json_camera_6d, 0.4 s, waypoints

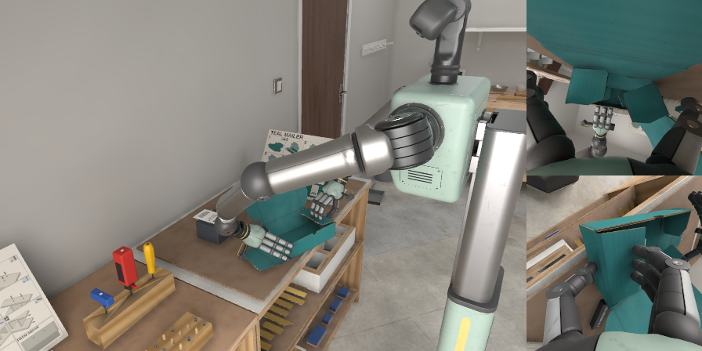R 234 160 1484, -41 91 8, -69 -26 -67, 50, tips 0 -34 145, 23 34 146, 0 33 147, -23 33 147. L 38 249 1388, 69 38 62, -58 -22 78, 126, tips 0 102 125, 23 -102 129, 0 -102 129, -23 -102 128. Base. Camera 1654, -3 -92 -40
{"right": {"position": [0.234, 0.160, 1.484], "rotation": [0.593, 0.332, -0.734, -0.692, -0.256, -0.675], "gripper": 0.050, "thumb": [0.000, -0.034, 0.145], "index": [0.023, 0.034, 0.146], "middle": [0.000, 0.033, 0.147], "ring": [-0.023, 0.033, 0.147]}, "left": {"position": [0.038, 0.249, 1.388], "rotation": [-0.427, 0.901, -0.071, -0.584, -0.215, 0.783], "gripper": 0.126, "thumb": [0.000, 0.102, 0.125], "index": [0.023, -0.102, 0.129], "middle": [0.000, -0.102, 0.129], "ring": [-0.023, -0.102, 0.128]}, "base": [0.000, 0.000, 0.000]}

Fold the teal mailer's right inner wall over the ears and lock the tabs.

{"right": {"position": [0.236, 0.164, 1.487], "rotation": [0.592, 0.337, -0.732, -0.696, -0.243, -0.675], "gripper": 0.049, "thumb": [0.000, -0.033, 0.144], "index": [0.023, 0.021, 0.145], "middle": [0.000, 0.033, 0.147], "ring": [-0.023, 0.033, 0.147]}, "left": {"position": [0.047, 0.247, 1.397], "rotation": [-0.427, 0.901, -0.071, -0.584, -0.215, 0.783], "gripper": 0.126, "thumb": [0.000, 0.102, 0.124], "index": [0.023, -0.102, 0.129], "middle": [0.000, -0.102, 0.129], "ring": [-0.023, -0.103, 0.128]}, "base": [0.000, 0.000, 0.000]}
